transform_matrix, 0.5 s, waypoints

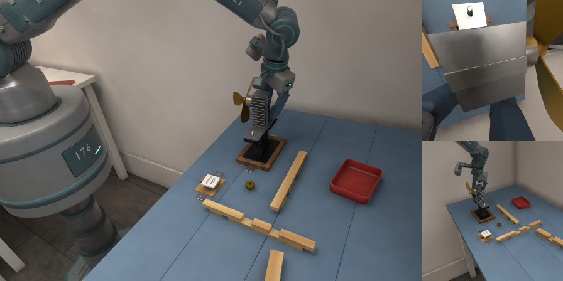R 659 224 921, -17 17 -97, -70 67 24, 22. Base. Camera 733 -509 1340, -28 77 -58, 96 25 -12
matrix: -0.696 -0.697 -0.172 0.659 -0.718 0.675 0.171 0.224 -0.003 0.243 -0.970 0.921; gripper: 0.022
base: 0.000 0.000 0.000

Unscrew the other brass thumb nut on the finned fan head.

matrix: 0.253 -0.937 -0.241 0.657 -0.967 -0.255 -0.026 0.214 -0.037 0.239 -0.970 0.920; gripper: 0.009
